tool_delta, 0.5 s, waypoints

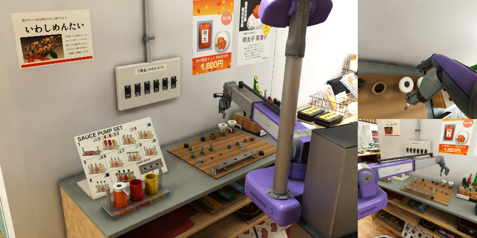R 267 761 2072, 0 100 0, -10 0 100, 69, tips 15 5 122, 24 90 123, 6 90 123, -8 31 78, -18 32 70. Base. Camera 925, 0 36 93, 100 0 0

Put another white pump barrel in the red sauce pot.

R489513536499499503499t500500500i500500500m500499500r500500499l500501500 B500500500
